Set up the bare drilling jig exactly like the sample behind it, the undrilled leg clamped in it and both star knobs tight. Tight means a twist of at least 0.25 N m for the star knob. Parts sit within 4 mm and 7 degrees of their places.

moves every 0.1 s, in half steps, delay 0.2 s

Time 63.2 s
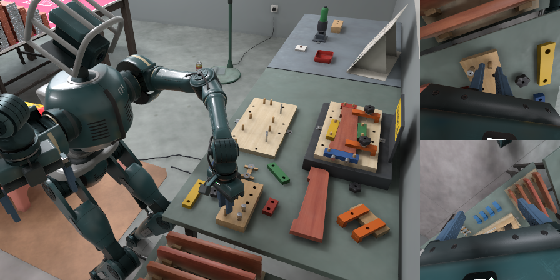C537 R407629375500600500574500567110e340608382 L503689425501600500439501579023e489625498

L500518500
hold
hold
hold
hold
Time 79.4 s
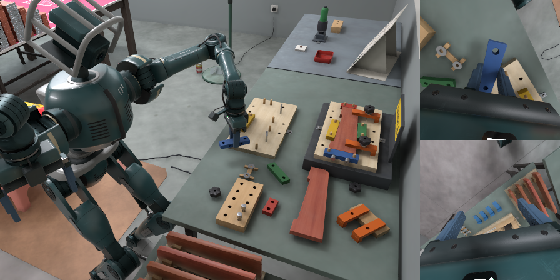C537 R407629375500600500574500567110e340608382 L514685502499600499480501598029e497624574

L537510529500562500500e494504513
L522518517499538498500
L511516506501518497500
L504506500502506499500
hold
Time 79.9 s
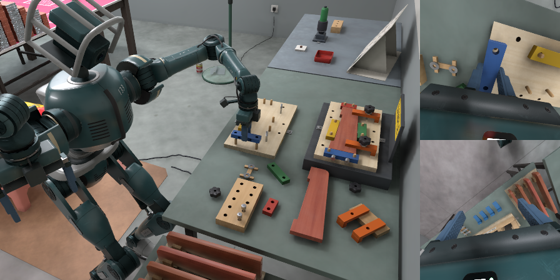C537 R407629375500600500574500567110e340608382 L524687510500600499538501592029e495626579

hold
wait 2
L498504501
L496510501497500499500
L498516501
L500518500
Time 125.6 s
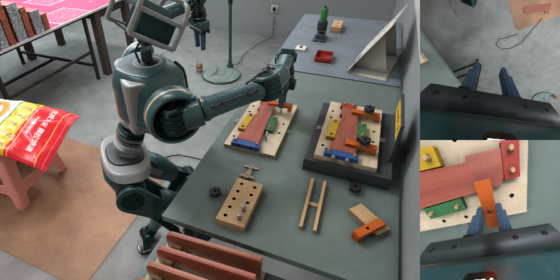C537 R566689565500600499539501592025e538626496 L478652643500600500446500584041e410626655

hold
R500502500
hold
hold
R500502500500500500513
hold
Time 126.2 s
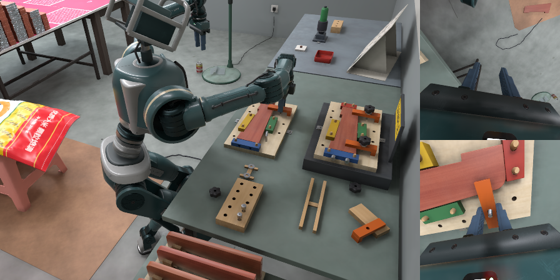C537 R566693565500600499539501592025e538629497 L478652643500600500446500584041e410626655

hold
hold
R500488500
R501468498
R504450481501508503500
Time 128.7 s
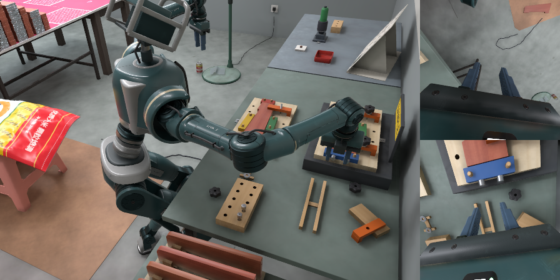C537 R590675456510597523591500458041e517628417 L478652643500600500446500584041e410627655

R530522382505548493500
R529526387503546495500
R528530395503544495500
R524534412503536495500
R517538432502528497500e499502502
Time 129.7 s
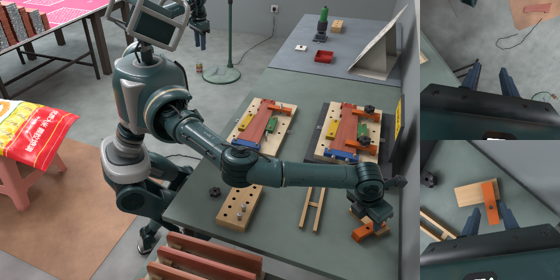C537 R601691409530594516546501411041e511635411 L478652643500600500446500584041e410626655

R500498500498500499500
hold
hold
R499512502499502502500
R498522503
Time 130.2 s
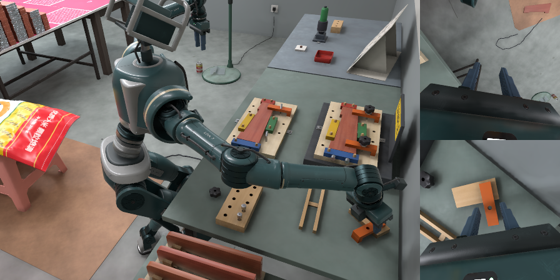C537 R602691409531594516546500411041e510636411 L478652643500600500446500584041e410626655

R499524502
R500520500
R500516500
R500516500500500500460
hold
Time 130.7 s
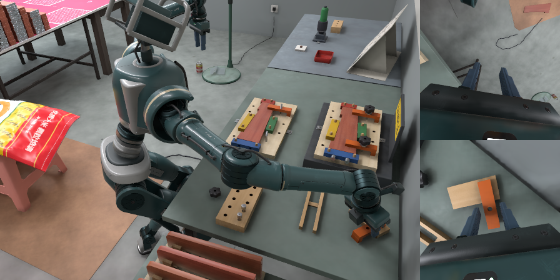C537 R601696410530594515545500411041e511636411 L478652643500600500446500584041e410626655

hold
hold
R499498502
R495486511500494500500
R488472525500486500500
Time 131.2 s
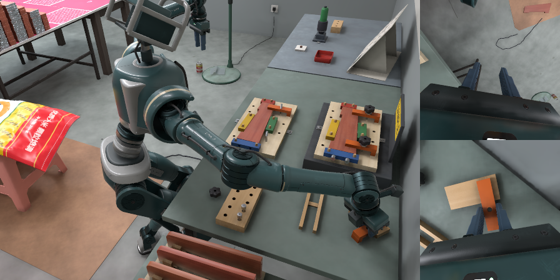C537 R601698410530594515545500411025e511637411 L478652643500600500446500584041e410626655

R473464554500468500500
R458464583500452500500
R448468600500440500500
R443474609500434500500
R439478614500432500500
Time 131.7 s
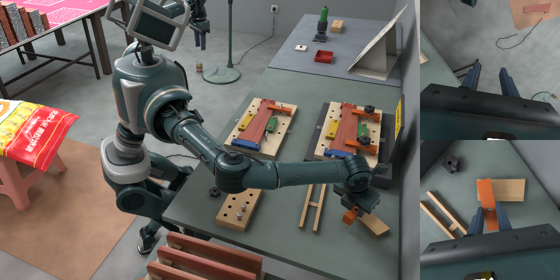C537 R594690424525594523568499427025e506637408 L478652643500600500446500584041e410626655

R438478615500432500500
R439480614499432502500
R439482614501432503500e521484515
R439486614502432501500e527476521
R438486613502432501500e534476525
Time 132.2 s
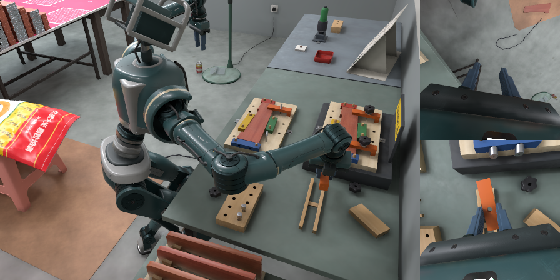C537 R578684455507594533598499482025e505637407 L478652643500600500446500584041e410626655

R439486611500432500500
R439488611500430500500
R437488610500430500500
R440490606500432500500
R444494600502436501500
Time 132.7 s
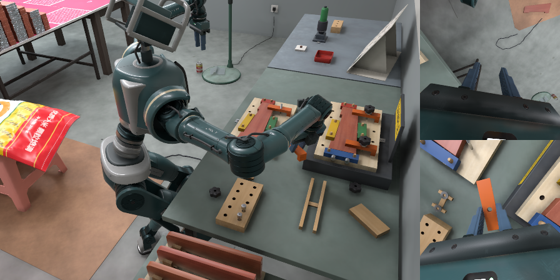C537 R562681485485594530589500546025e515631415 L478652643500600500446500584041e410627655

R449498593501442503500e552476569
R456500579500450500500e543478565
R463504565500460500500e534488557
R475512548502470501500e526498544
R485516533502480501500
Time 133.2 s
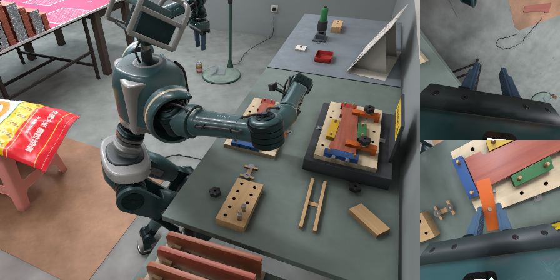C537 R548680510471594517551500586025e529624432 L478652643500600500446500584041e410626655

R492510516501490498500
hold
hold
hold
R497508501499500504500
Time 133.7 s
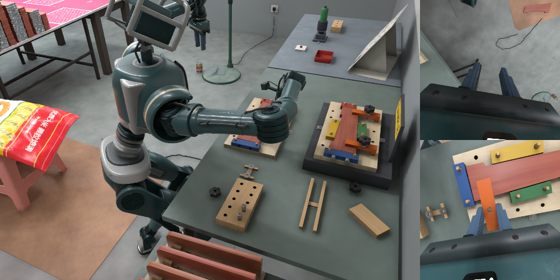C537 R544682516469594514539500592025e533624440 L478652643500600500446500584041e410626655

R494518501
R496520502
R499518502
R500526500
R501534498
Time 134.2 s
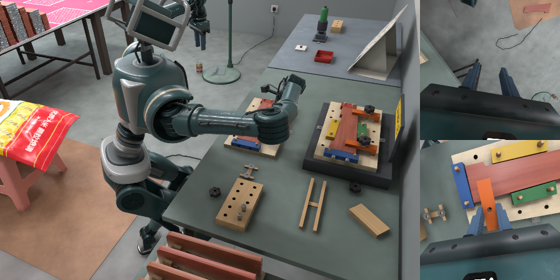C537 R544686516467594513539501592025e534625440 L478652643500600500446500584041e410626655

R501530498
R500522500
R500512500
R500504500
hold
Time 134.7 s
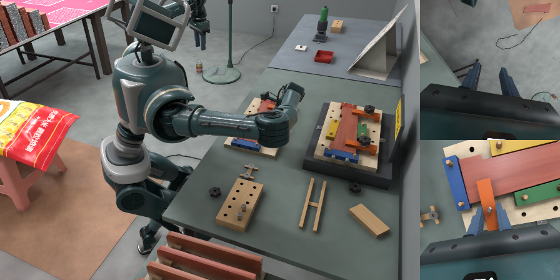C537 R544693516467594513539501592025e534629440 L478652643500600500446500584041e410626655

hold
R500500500499500502513
hold
R500500500500500500500
hold
R500490500
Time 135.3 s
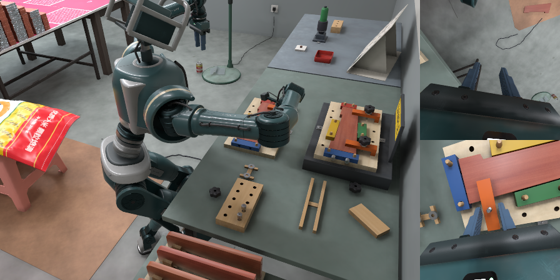C537 R544693516467593513539501592038e535629441 L478652643500600500446500584041e410626655

R500472500
R500450500e493476495
R500430500e492468497
R500428500e493470500
R500444500
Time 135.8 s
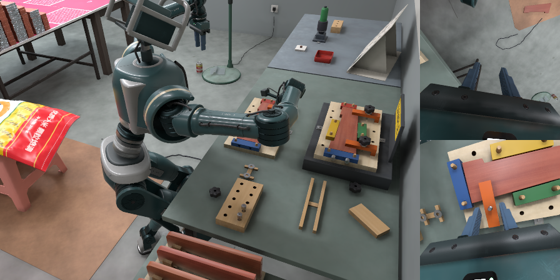C537 R544687516467593513539501592038e534626440 L478652643500600500446500584041e410626655

R500466500
R500486500
hold
hold
R500500500 B500501497
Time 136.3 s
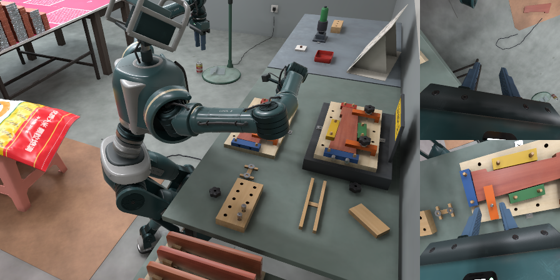C537 R544674516467594513539501592038e533621440 L478652643500600500446500584041e410627655

B498502488
B497503476
R498500499 B496505464
B494507453
B493509444
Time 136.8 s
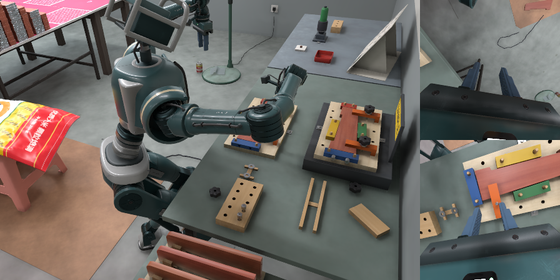C537 R542674511468594515544501590038e529621437 L483652641500600500451500587041e414627656

B492510436
B492511430
B492512427
B492512425
B491511425
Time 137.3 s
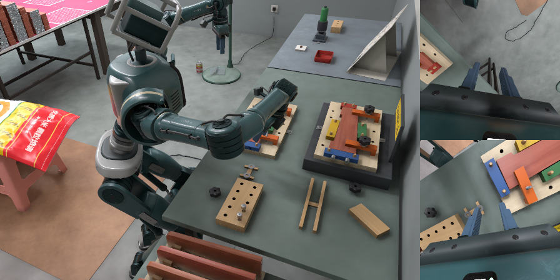C537 R531675489472593522564501577038e502621421 L504652629500600500473500596041e439627660

B491511428
B492510433
B493509440
B494508448
B495507458
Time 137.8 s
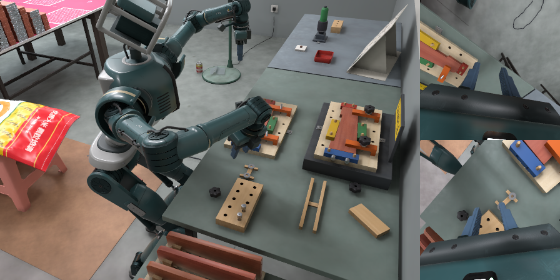C537 R512674468479594529582501557038e465621410 L524652610500600500500500600041e471626658

B497505469
B498503481
hold
hold
hold
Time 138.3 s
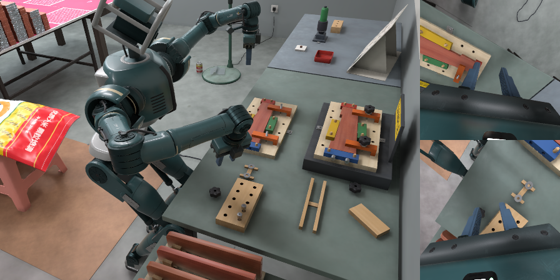C537 R502675460483593531589501546038e445621409 L531652600500600500512500599041e487626653

hold
hold
R515510507493484495497
R534524517485466489500
R557540527476446482500
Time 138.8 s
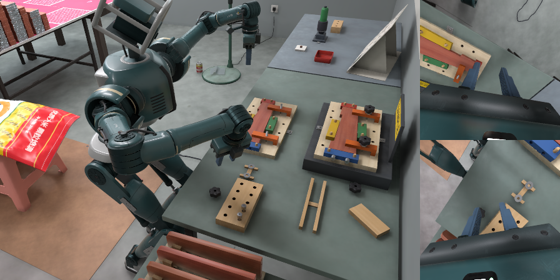C537 R502675461483594530588501547038e445621409 L531652600500600500512500599041e487627653

R573552534474432474500
R571558534477436472500e567504548
R559556527484446475500e547510536
R540550517490464481500e528516520
R521542510495482488500e515516509
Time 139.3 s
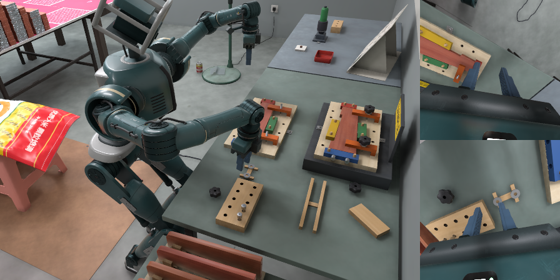C537 R519687468493600504552500586035e463622420 L531652600500600500512500599041e487627653

R508524503499492494500e506508503
R502508500
R500500498500500500500
R500500500
hold
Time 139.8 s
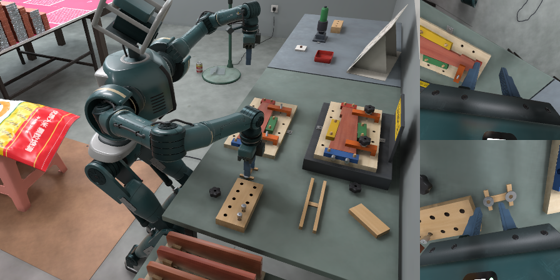C537 R523695470500600500539500592035e467624423 L531652600500600500512500599041e487626653

hold
R494500501
R488502501
R490516501
R496530500
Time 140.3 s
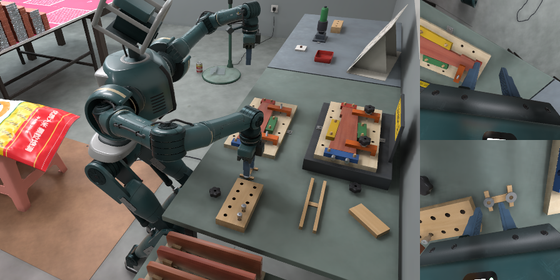C537 R522695470500600500539500592035e467624423 L531652600500600500512500599041e487626653

R500530502
R502520502500500500465
R500512500
hold
hold
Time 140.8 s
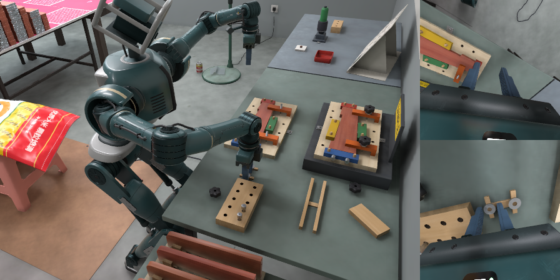C537 R521701471500600500539500592025e467627422 L531652600500600500512500599041e487626653

R500498500
R503480508
R510460523
R525450552
R539448581
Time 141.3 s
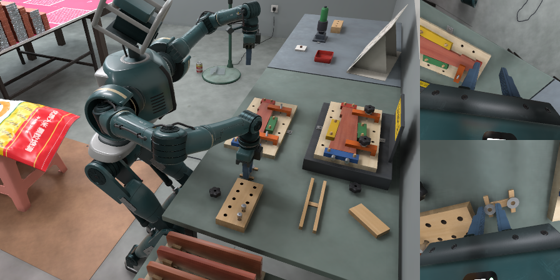C537 R522698472500600500539500592023e468627423 L531652600500600500512500599041e487626653

R547450598
R549456604e554480592
R549464604e549484598
R547472600
R540482587
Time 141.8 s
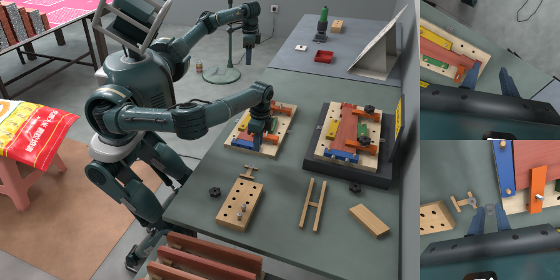C537 R534685496499600500539501592023e480621441 L531652600500600500512500599041e487626653

R532494571
R525508550
R517518533
R509514515
hold
